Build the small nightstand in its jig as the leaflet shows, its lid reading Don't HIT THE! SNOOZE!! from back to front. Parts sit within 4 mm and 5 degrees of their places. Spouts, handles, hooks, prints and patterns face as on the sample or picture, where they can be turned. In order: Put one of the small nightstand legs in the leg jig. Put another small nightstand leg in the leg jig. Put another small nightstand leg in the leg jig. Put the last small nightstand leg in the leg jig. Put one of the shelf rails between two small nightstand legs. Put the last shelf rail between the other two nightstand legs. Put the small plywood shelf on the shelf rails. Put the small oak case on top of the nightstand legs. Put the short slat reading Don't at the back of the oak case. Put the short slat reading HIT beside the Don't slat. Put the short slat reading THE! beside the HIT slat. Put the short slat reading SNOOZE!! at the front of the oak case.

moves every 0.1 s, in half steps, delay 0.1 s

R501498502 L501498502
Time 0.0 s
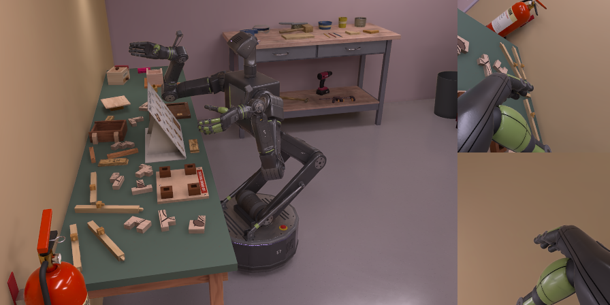C527 R401618756467489406410474535096t515488623i521606624m504606625r487607622l472604602e416693830 L473665663402497518518474595096t515512623i521394624m504394625r487393622l472396602e544733675

R501496502 L501494502
R501488502e500490500 L501486502e500490500
R501476502e500478500 L499476502e499480502
R501466502e500468500 L499466502e501470502
R501460502e500462500 L501460502e500462500
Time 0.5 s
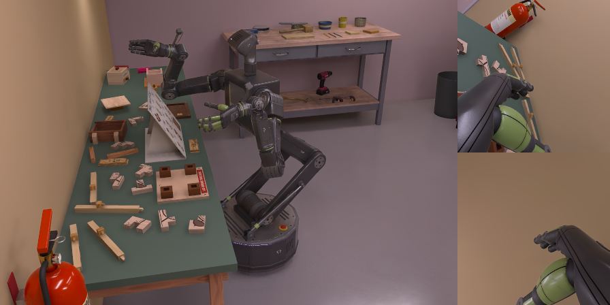C527 R401613756467489406410474535096t515488623i521606624m504606625r487607622l472604602e416688829 L473660663402496518518474595096t515512623i521394624m504394625r487393622l472396602e544729675

R501450504e499454498 L501450502e500452494
R501448504e499452498 L501446502e498450491
R501454502e501456498 L501452502e499456498
R501454502e500458500 L501454502e500458500
R501456502e500458500 L501456502e500458500
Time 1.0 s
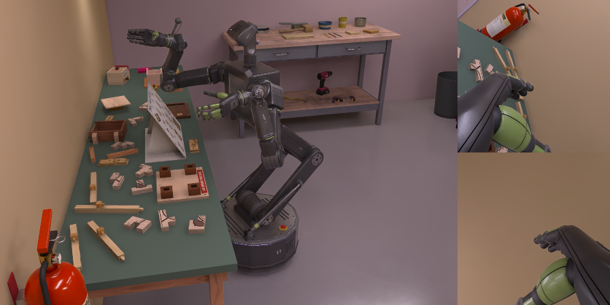C527 R401602756467489406410474535096t515488623i521606624m504606625r487607622l472604602e416678829 L473648663402497518518474595096t515512623i521394624m504394625r487393622l472396602e543718674

R501456502e500458500 L501456502e501458498
R501458504e500462500 L501458502e500462500
R503456505e500460500 L501456502e500460500
R503460503e499460502 L501458502e501462502
R503460503e499460502 L503458505e501462502
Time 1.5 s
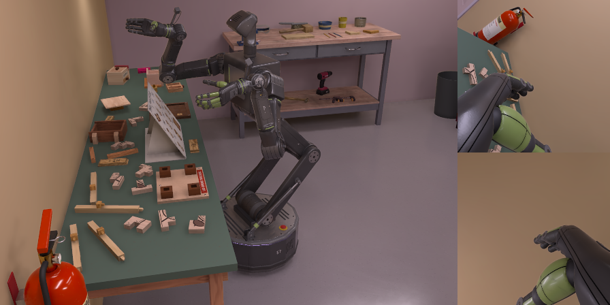C527 R401590756467489406410474535096t515488623i521606624m504606625r487607622l472604602e416667829 L473637663402497518518474595096t515512623i521394624m504394625r487393622l472396602e543706673

R501456504e500460500 L503456505e499460502
R501456504e500460500 L501456502e499460502
R501456502e500458500 L501456502e500458500
R501458502e500460500 L501458502e500460500
R501458502e500460500 L501458502e500460500
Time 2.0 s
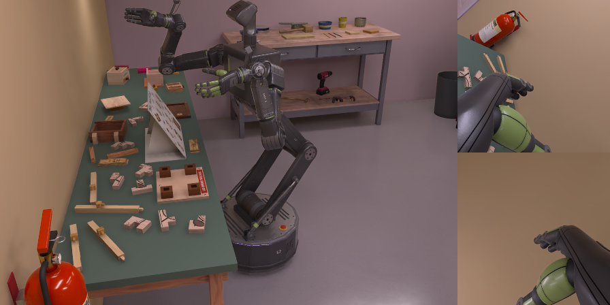C527 R401578756467489406410474535096t515488623i521606624m504606625r487607622l472604602e416653829 L473624663402497518518474595096t515512623i521394624m504394625r487393622l472396602e543693674

R501458502e500460500 L501456502e500460500
R503456505e500460500 L501456502e500460500
R503460505e499462502 L501460502e499462502
R501466502e501468504 L501466502e502470507
R501476502e501476504 L501476504e503478511
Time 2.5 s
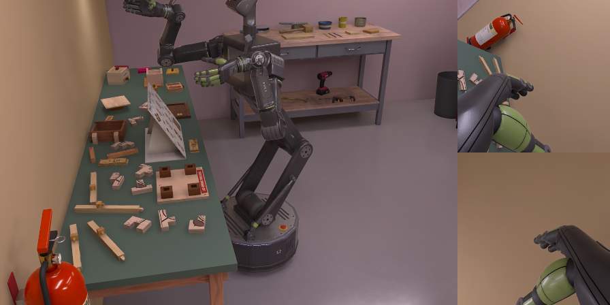C527 R401567756467489406410474535096t515488623i521606624m504606625r487607622l472604602e416642829 L473614663402497518518474595096t515512623i521394624m504394625r487393622l472396602e544682674

R501488504 L501486504e502490509
Le499498502
hold
hold
hold
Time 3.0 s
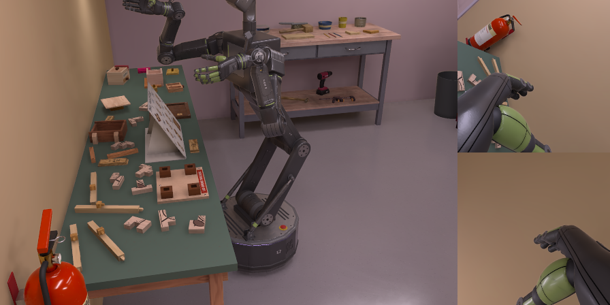C527 R401566756467489406410474535096t515488623i521606624m504606625r487607622l472604602e416641830 L473613663402497518518474595096t515512623i521394624m504394625r487393622l472396602e544681675

hold
hold
Li501500500r500511501l500502501
Li502500500m501500500r500542494l502524507
Li502500500m502500500r502563467l506554496
Lr503549448l507560468
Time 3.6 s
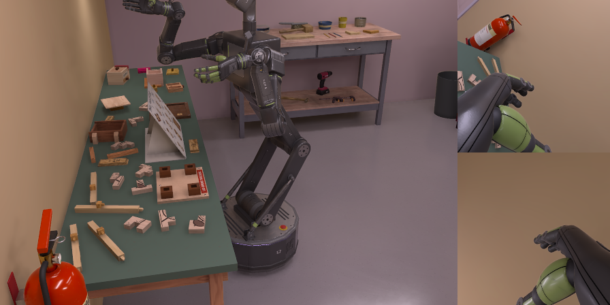C527 R401566756467489406410474535096t515488623i521606624m504606625r487607622l472604602e416641830 L473612663402497518518474595096t515512623i523395624m505394625r488439612l474425609e544681675

Ll505537455
Lr501503481l501510466
Ll500500486
Lr500500498l500498495
Lr500499496l500499497
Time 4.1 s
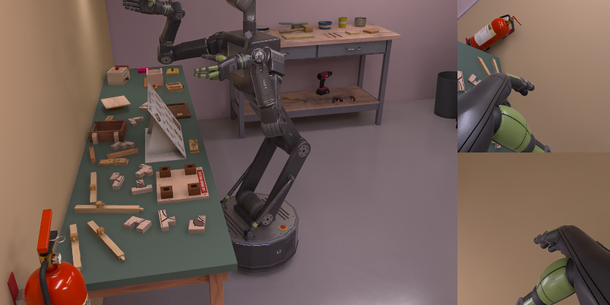C527 R401566756467489406410474535096t515488623i521606624m504606625r487607622l472604602e416641830 L473612663402497518518474595096t515512623i523394624m506394625r490460570l478462563e544681675

Ri501500500r500489501l500498501
Ri502500500m501500500r500458494l502476507 Lr500500498
Ri502500500m502500500r502437467l506446496 Lr500500499
Rm502500500r503451448l507440468
Rl505463455
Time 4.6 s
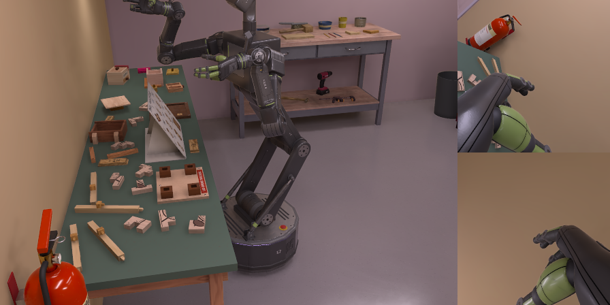C527 R401566756467489406410474535096t515488623i523605624m506606625r489542589l477548596e416641830 L473612663402497518518474595096t515512623i523394624m506394625r490460566l478461560e544681675

Rl501490466
Rl500500486
Rt500501500i500499500m500499500r500501495l500501494 Lt500499500i500501500m500501500
R500504506504498501500t500512501i500485501m500488500 L504502501496502499500t500488501i500515501m500512500
R498512514511496499500r500500497 L505506497491506495500
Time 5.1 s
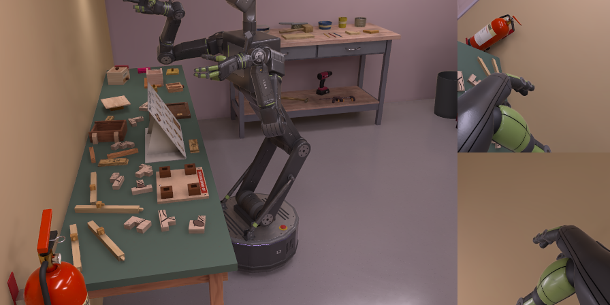C527 R401566756467489406410474534096t515489623i523604625m506605625r490540568l479539561e416641830 L473612663402497518518474595096t515511623i523396625m506395625r490460566l478461560e544681675

R494520523519494499500t500514501i501487500m500488500 L506512493484508491500t500486501i501513500m500512500
R492528529525492501500t500512500i501489500m500488500 L509516490478510488500t500489500i501511500m500512500
R491534533529490500500t500513500i500488500m500488500 L509520490475514485500t500488500i500512500m500512500
R491540535534490499500t500513500i500489500m500488500 L509522488472516482500t500488500i500511500m500512500
R491542535535490499500i500495500m500490500 L510522486471516484500t500490500i500505500m500510500
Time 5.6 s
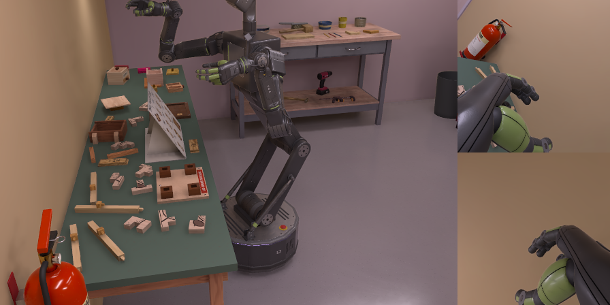C527 R399576763475513404407468520053t515513624i524579625m506582625r490540566l479539560e417641845 L475619660405514529528491596053t515488624i524421625m506418625r490460566l478461560e551682677

R490542537535488499500t500503500i500497500m500495500 L511524484471516484500t500497500i500503500m500505500
R491546541534488499500t500502500m500497500 L510524486472516482500t500498500m500503500
R492552544534486499500t500503500i500497500m500498500r500500499l500500499 L510522486471514484500t500498500i500502500m500502500l501500499
R494558552534486499500t501512498i499493499m500494498r500500497l501500498 L510524486471516484500t501489498i499506499m500506498r500500498l501500498
R498564562531484500500t500505499i500497499m500497499r500500499l501500500 L510524486470516481500t500496499i500503499m500503499r500500499l500500499
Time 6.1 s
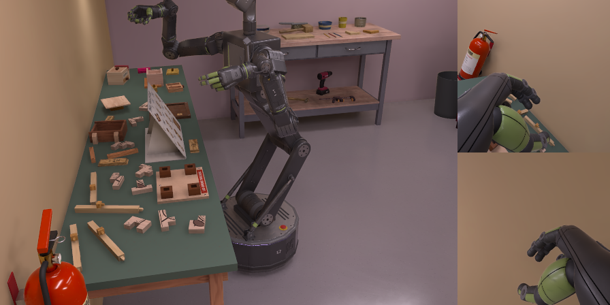C527 R396592774486544411406465497038t515521624i524573625m506574625r490540565l479539559e422642863 L478627655414537536542511590039t515480624i524426625m506426625r490460566l479461559e558681677

R504566563530482504500t500497500i500502500m500501500r500500501l500500501e548512590 L509522488471514484500t500501500i500499500m501499500r500500501
R505562559530482510500e550508582 L509520490475514485500r500500501l500500501
R506554555529482514500e547504565 L506518491478512488500
R507548550529484516500 L506514493482508491500
R506544545528484518500 L504508495489506495500t500501500
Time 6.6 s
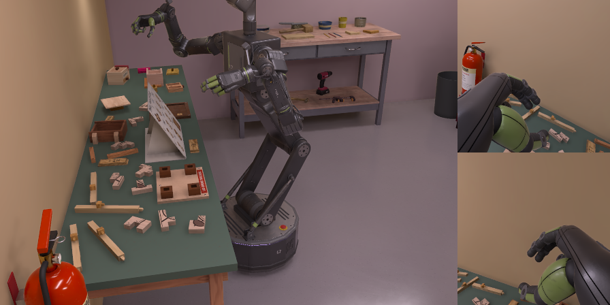C527 R397608789494564423411461475041t515518624i524575625m506575625r490540566l478539560e433645880 L480633653424554536554523581040t515481624i524425625m507425625r490460566l479461559e561679675

R507542543528484518500 L502502499497502497500
R505540541528484520500
R505540541528484520500
R505540543528486520500
R503540542527486522500
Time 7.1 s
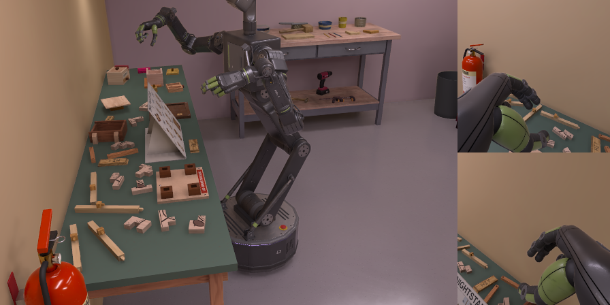C527 R398620802491580441424456452042t515518624i524575625m506575625r490540566l478539560e444644892 L480634652426557535556525579041t515481624i524425625m507425625r490460566l479461560e562678675

R501540544525484521500
R496540546525484521500
R492538545523486523500
R490534545521488522500 L502498501
R489528539516490519500
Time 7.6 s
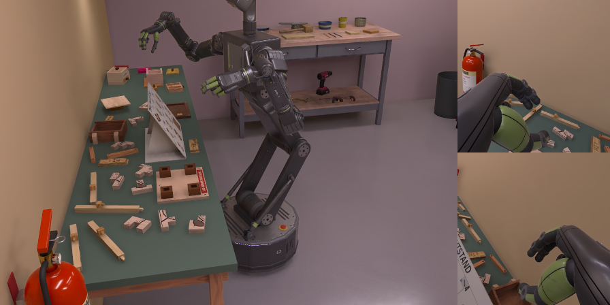C527 R396632815480588458442455433042t515518624i524575625m506575625r490540566l478539560e449655892 L480634652426557535556525579041t515482624i524425625m507425625r490460566l479461560e562678675

R492522531512492516500
R495514519508494510500
hold
R501498502502500501500
hold
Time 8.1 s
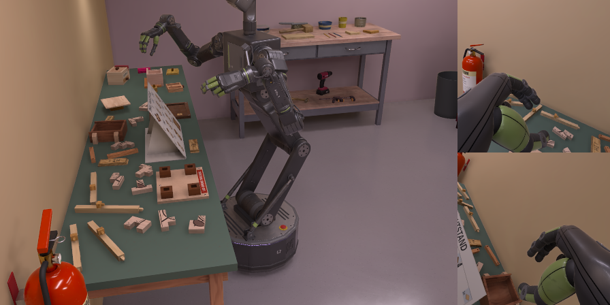C527 R394636820473589463450455426042t515518624i524575625m506575625r490540566l478539560e451662890 L480634652426557535556525579041t515482624i524425625m507425625r490460566l479461560e562678675

hold
hold
hold
R502496499 L504496501
hold
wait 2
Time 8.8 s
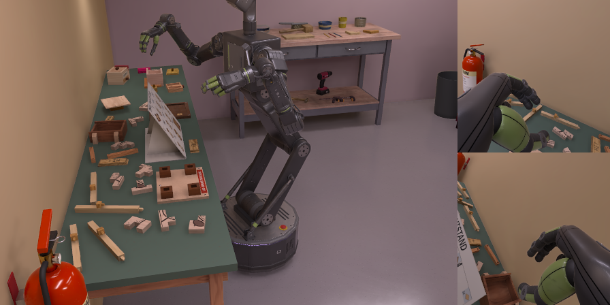C527 R394636820473589464450455426042t515518624i524575625m506575625r490540566l478539560e451661891 L480634652426557535556525579041t515482624i524425625m507425625r490460566l479461560e562678675

E490500
E465500
E432500
E405501
E395501
E405501
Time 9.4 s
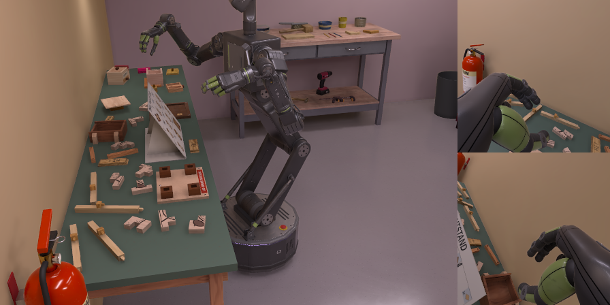C527 R394636820473589464450455426042t515518624i524575625m506575625r490540566l478539560e451661891 L480634652426557535556525579041t515482624i524425625m507425625r490460566l479461560e562678675

R502498502 E434500
hold
hold
hold
hold
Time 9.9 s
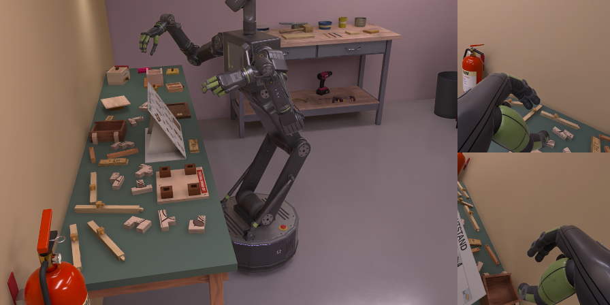C527 R394636820473589464450455426042t515518624i524575625m506575625r490540566l478539560e451661891 L480634652426557535556525579041t515482624i524425625m507425625r490460566l479461560e562678675

hold
L501498502
hold
E512502
E538505
E571509
E602513
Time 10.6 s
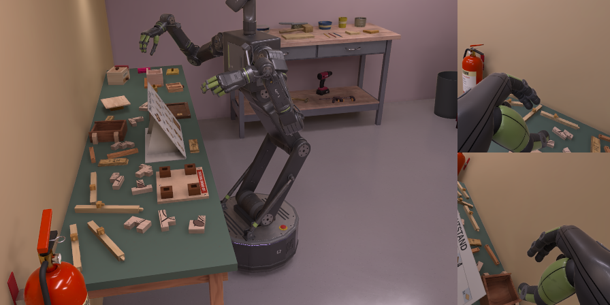C527 R394636820473589464450455426042t515518624i524575625m506575625r490540566l478539560e451661891 L480634652426557535556525579041t515482624i524425625m507425625r490460566l479461560e562678675

E621515
E623515
E608513
E578510
hold
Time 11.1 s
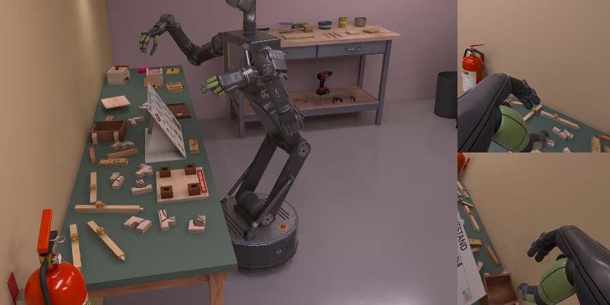C527 R394636820473589464450455426042t515518624i524575625m506575625r490540566l478539560e451661891 L480634652426557535556525579041t515482624i524425625m507425625r490460566l479461560e562678675

hold
hold
hold
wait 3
B501501500
B502505501
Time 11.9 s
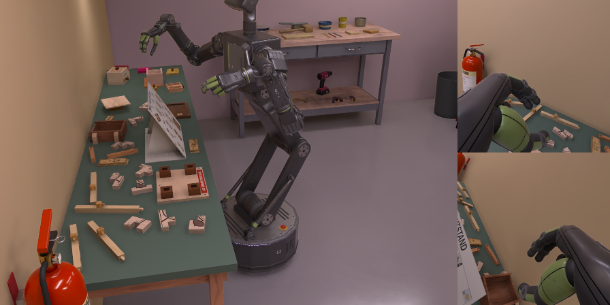C527 R394636820473589464450455426042t515518624i524575625m506575625r490540566l478539560e451661891 L480634652426557535556525579041t515482624i524425625m507425625r490460566l479461560e562678675

B505512502
B508519502
B511525503
B513531504
B516537505
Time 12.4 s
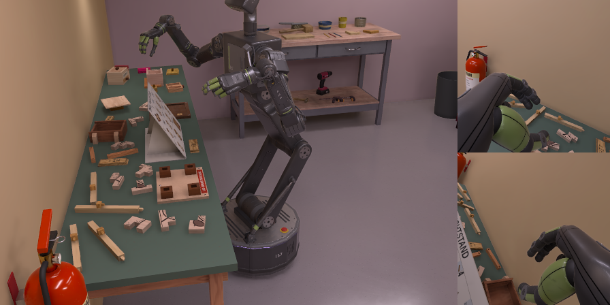C527 R395636812473589463450455426042t515518624i524575625m506575625r490540566l478539560e451661882 L482633644425557534555525579041t515482624i524425625m507425625r490460566l479461560e564678667

B518543506
B520547507
L502500496 B521551507
B523555507
B525559508
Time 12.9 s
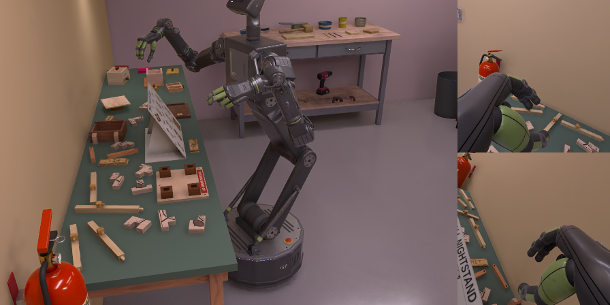C527 R396636783474589463452455425042t515518624i524575625m506575625r490540566l478539560e451661854 L487633617425557533554525581041t515482624i524425625m507425625r490460566l479461560e569678642

B526562509
B527564509
B527565508
B528566508
B527565509
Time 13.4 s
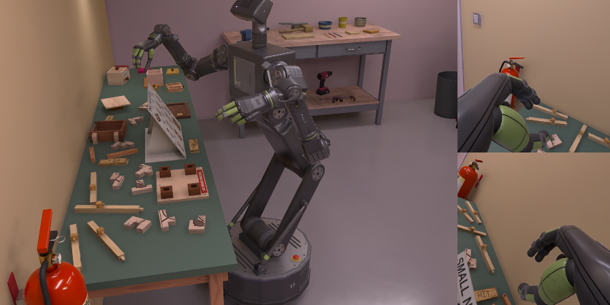C527 R401636737475589462455455423042t515518624i524575625m506575625r490540566l478539560e453661806 L497634574424557530551524583041t515482624i524425625m507425625r490460566l479461560e579678599

B527565509
B527564509
B527562508
B525559508
B523556508
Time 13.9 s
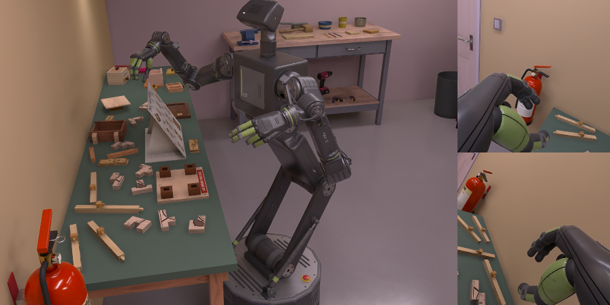C527 R405636698477589462457455422042t515518624i524575625m506575625r490540566l478539560e455661774 L507634539423557528548524584041t515482624i524425625m507425625r490460566l479461560e586678570

B522552508
B520548506
B518543505
B516538505
B514532505
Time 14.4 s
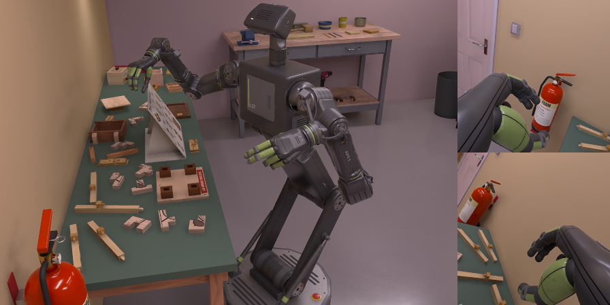C527 R411636662478589461459455420042t515518624i524575625m506575625r490540566l478539560e459661737 L517634506422557526546524585041t515482624i524425625m507425625r490460566l479461560e596678537

B511526504
B509520503
B506514502
B503507501
hold
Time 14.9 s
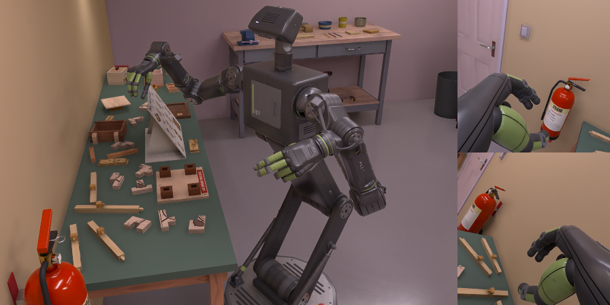C527 R414636648478589461460455420042t515518624i524575625m506575625r490540566l478539560e460661726 L522634493422557525545524586041t515482624i524425625m507425625r490460566l479461560e600678527

hold
hold
hold
hold
hold
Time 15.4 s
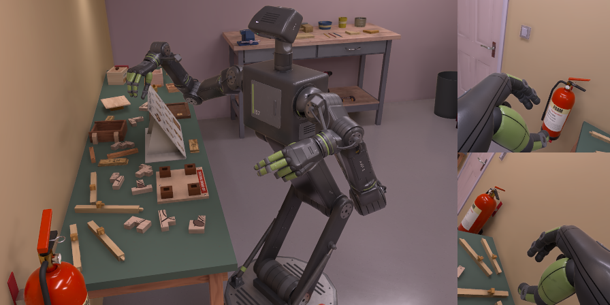C527 R413636649478589460460455420042t515518624i524575625m506575625r490540566l478539560e460661726 L521633494422557525545525586041t515482624i524425625m507425625r490460566l479461560e599678527

hold
hold
hold
R488514496498506496500
R471532489493512493500
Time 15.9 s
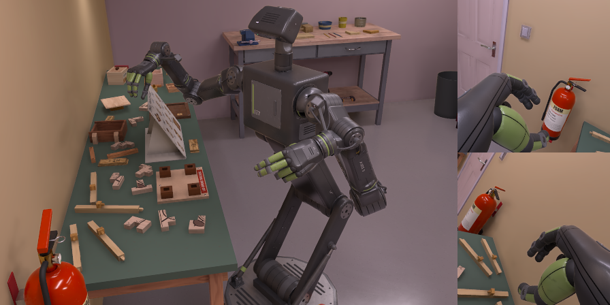C527 R413636648478589461460455420042t515518624i524575625m506575625r490540566l478539560e460661726 L521634493422557525545525586041t515482624i524425625m507425625r490460566l479461560e599678527

R457550482490516490500
R448560480489520487500
R439570479489522485500
R435574481490524483500
R430574487493528483500
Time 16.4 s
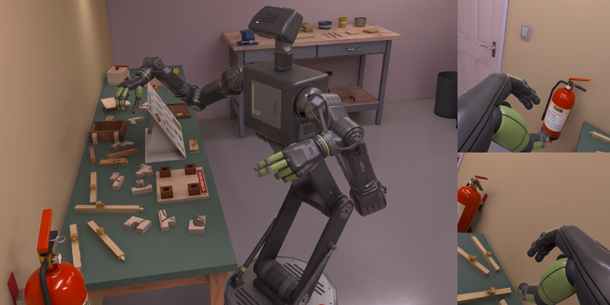C527 R399653643482588456441455433042t515518624i524575625m506575625r490540566l478539560e462670721 L521634493422557525545525586041t515482624i524425625m507425625r490460566l479461560e599678527

R427574495497528483500
R427574502502528484500
R428572508506528485500
R427572509506528485500
R426572514508528486500
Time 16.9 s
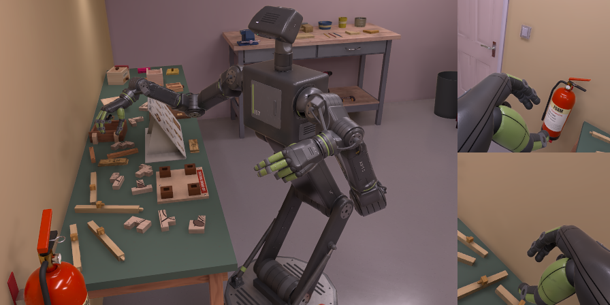C527 R382672642486590460421465449042t515518624i524575625m506575625r490540566l478539560e459673715 L521634493422557525545525586041t515482624i524425625m507425625r490460566l479461560e599678527

R427572519509526484500
R430572526510524483500
R436572535511522481500
R438574542514518480500
R445576542514514480500
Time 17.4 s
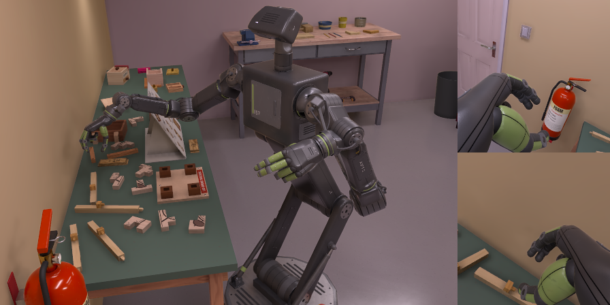C527 R363693648494595471407484466042t515518624i524575625m506575625r490540566l478539560e452672704 L521634493422557525545525586041t515482624i524425625m507425625r490460566l479461560e600678527

R452580540512512484500
R468582524508510489500
R483578510505506493500
R496564499
R502548497
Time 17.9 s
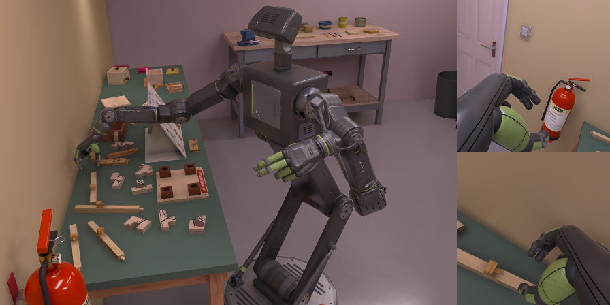C527 R352718655506598479403500474042t515518624i524575625m506575625r490540566l478539560e446670691 L521634493422557525545525586041t515482624i524425625m507425625r490460566l479461560e600678527

R504526498502500501500
hold
R502498501
hold
R501500498
R503516490
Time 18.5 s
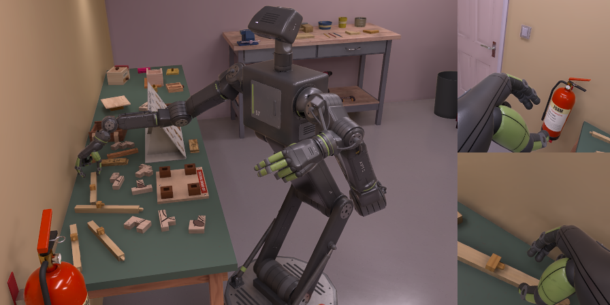C527 R352723654505598480403500474042t515518624i524575625m506575625r490540566l478539560e446671690 L521634493422557525545525586041t515482624i524425625m507425625r490460566l479461560e600678527

R504532483
R506542485501498498500
R504542491
R502526497
hold
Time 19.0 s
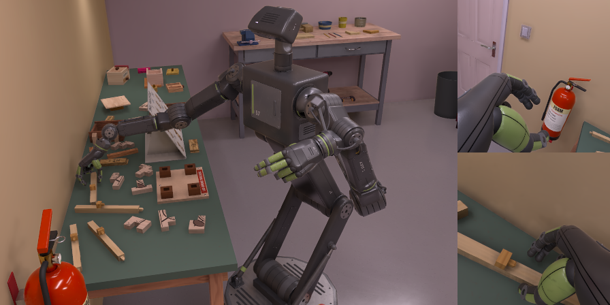C527 R353732651506598481404501474042t515518624i524575625m506575625r490540566l478539560e446672685 L521634493422557525545524586041t515482624i524425625m507425625r490460566l479461560e599678527

hold
hold
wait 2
R502500501
R502502501
R500506500
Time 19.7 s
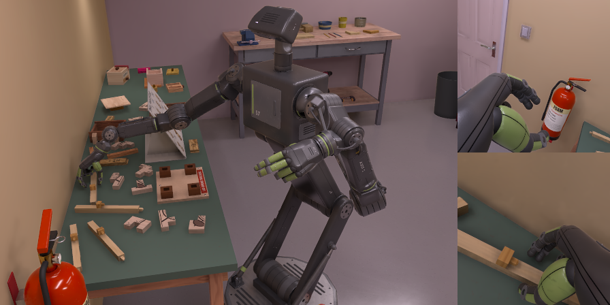C527 R353733651506598481404501474042t515518624i524575625m506575625r490540566l478539560e445672684 L521634493422557525545524586041t515482624i524425625m507425625r490460566l479461560e600678527

R500506500
R503506500
R503506500
R502508501
R502506501
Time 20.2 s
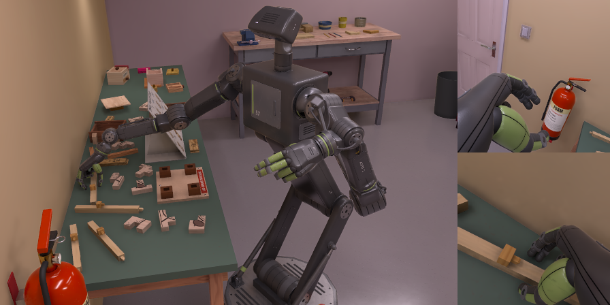C527 R353735651506598481404501474042t515518624i524575625m506575625r490540566l478539560e445672683 L521634493422557525545525586041t515482624i524425625m507425625r490460566l479461560e600678527

R503496502
R503496502m500502501
hold
hold
hold
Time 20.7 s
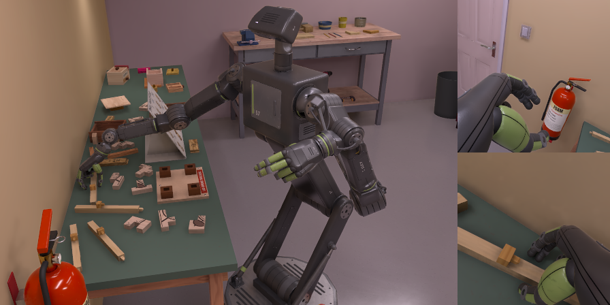C527 R353735651506598481404501474042t515518624i524575625m506575625r490540566l478539560e445672683 L521634493422557525545525586041t515482624i524425625m507425625r490460566l479461560e599678527

hold
R503494500497500500500t500502500
R504492501t500506500i500498500m500498500r500500499l500500499
Rt500511498i500495499m500495499r500500497l501500497
Rt501514497i499493499m500493498
Rt500502501i500497501m500496501r500500501l500500501
Rt499498502i500498501m500497501
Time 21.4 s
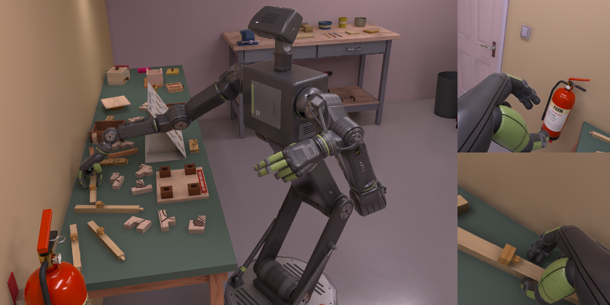C527 R353735651506598480404500474027t516528623i523570624m506571624r490540564l479539557e446673684 L521634493422557525545525586041t515482624i524425625m507425625r490460566l479461560e600678527

Rt499498501i501497500m500497501
Rt500503500i500495500m500495500
Rt500504500i500495500m500496500
Rt500504500i500496500m500495500
Rt500499500i500495500m501500500
